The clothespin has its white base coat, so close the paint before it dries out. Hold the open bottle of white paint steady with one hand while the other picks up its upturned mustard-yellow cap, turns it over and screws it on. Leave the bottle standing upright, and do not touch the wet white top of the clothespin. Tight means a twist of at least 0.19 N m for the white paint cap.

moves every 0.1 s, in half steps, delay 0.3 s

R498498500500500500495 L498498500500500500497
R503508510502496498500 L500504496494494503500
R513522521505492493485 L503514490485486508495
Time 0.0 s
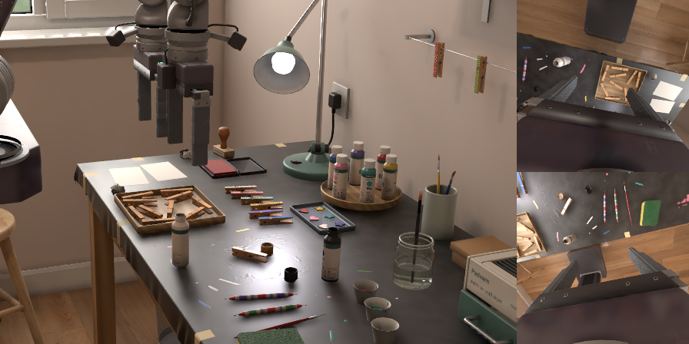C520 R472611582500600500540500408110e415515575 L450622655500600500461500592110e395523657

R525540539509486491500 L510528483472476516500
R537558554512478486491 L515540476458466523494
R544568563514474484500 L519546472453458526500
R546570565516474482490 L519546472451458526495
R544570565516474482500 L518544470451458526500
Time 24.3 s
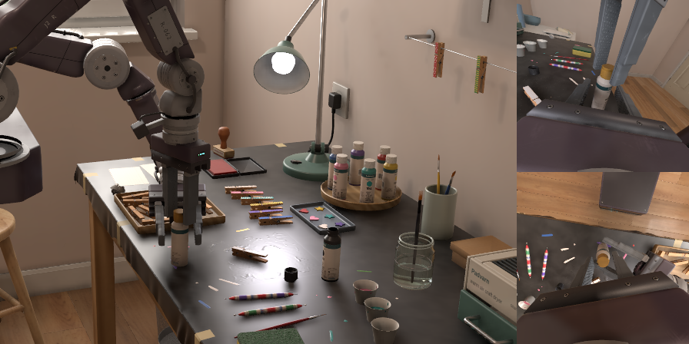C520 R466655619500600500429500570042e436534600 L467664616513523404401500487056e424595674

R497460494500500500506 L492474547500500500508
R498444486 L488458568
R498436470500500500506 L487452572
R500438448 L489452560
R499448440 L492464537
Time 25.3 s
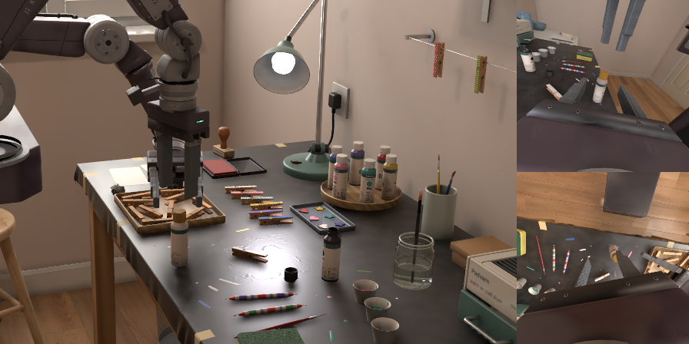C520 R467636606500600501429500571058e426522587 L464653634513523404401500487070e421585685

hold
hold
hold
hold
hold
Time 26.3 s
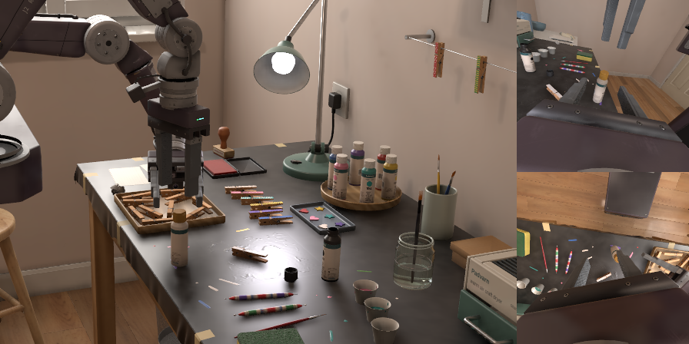C520 R467636605500600500429500571061e426522587 L464653634513523404401500487070e421585685

hold
hold
hold
hold
hold
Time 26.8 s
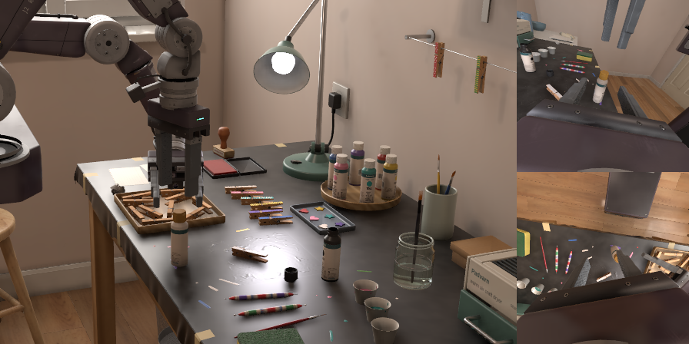C520 R467636605500600500429500571061e426522587 L464653634513523404401500487070e421585685

done
